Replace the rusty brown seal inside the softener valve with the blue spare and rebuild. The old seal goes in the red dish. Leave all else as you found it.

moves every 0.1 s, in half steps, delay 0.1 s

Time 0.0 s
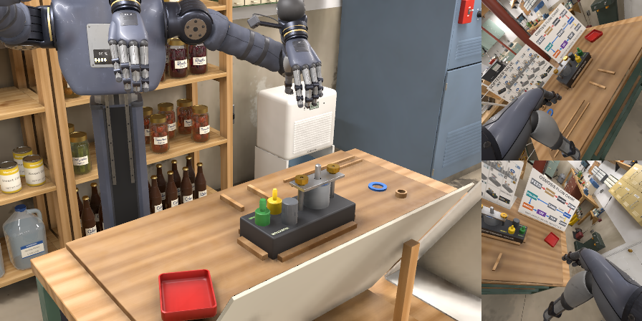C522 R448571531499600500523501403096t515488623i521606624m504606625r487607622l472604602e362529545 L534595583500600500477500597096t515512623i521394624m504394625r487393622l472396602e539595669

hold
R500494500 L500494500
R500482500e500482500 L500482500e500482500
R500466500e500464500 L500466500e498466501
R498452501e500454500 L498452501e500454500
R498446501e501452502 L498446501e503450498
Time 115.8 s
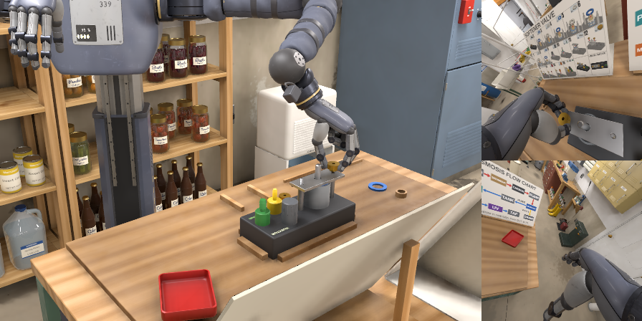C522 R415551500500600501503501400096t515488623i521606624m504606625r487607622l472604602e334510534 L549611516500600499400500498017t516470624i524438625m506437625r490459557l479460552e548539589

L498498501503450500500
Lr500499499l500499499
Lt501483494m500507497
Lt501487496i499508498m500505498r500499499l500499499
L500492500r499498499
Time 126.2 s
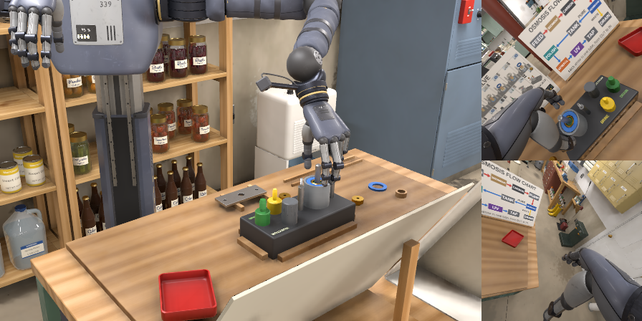C522 R415551500500600501503501400096t515488623i521606624m504606625r487607622l472604602e334510534 L540613509500600500460499592066t515494624i524413626m507413625r490460566l478461560e551542607

hold
L500514500t500496500i500504500m500504500
L500528500t500495500m500505500
L498536501i500504500m500505500
L498532501t500496500i500505500m500505500
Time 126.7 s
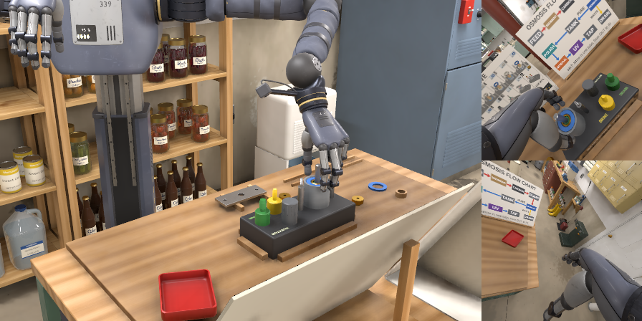C522 R415551500500600501503501400096t515488623i521606624m504606625r487607622l472604602e334510534 L540618509500600501460499592058t515490625i524416626m507418625r490460566l478461560e551543605

L500518500t500496500i500505500m500505500
Lt500496500i500505500m500505500
Lt500496500i500505500m500505500
Lt500501500i500505500m499500500
Lt500496500i500502500m500502500
Lt500487498i499505499m500506498r500500498l501499498
L498496501t501479496i499509498m500510497r500500497
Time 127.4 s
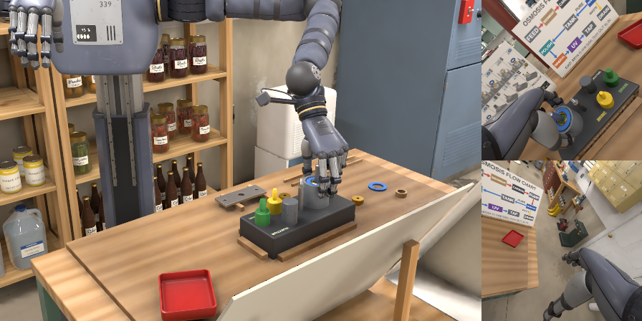C522 R415551500500600501503501400096t515488623i521606624m504606625r487607622l472604602e334510534 L540620509500600500460500592050t516487625i524422626m506422626r490460566l478461560e551543604

L500476500t501478496i499510498m500511497l501500497
L500452500t501478496i499512498m500513497r500500497l501500497
L500424500r500500497
L498402501r500500497l500500498
L500392500r500500497l500500498
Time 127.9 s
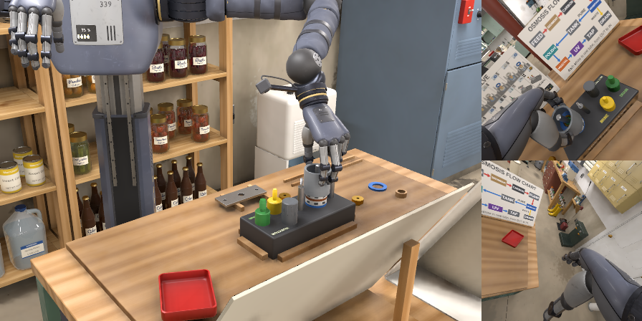C522 R415551500500600501503501400096t515488623i521606624m504606625r487607622l472604602e334510534 L540608509500600500460500592048t515486624i524423625m507423625r490460561l479460555e551542608

L505398496500500500500
L525438480t502477496r500499497l500499498
L544488465
L551540459
L551574459r500499498l500499498
